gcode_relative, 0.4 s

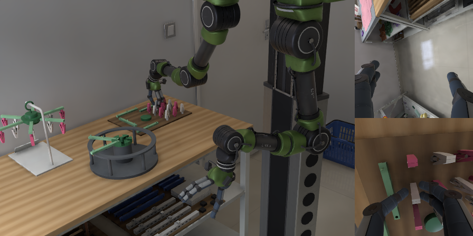R 132 -826 40, -3 10 -99, -31 95 10, 19, tips 0 -19 145, 12 18 147, -12 17 147. L 431 220 124, 71 1 -71, -71 0 -71, 126, tips 0 75 145, 12 -74 147, -12 -74 147. Base. Camera 967 1251 955, -38 -83 -41, -90 44 -5

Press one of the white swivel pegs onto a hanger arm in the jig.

T1 G91 G1 X0.0 Y0.0 Z-1.1
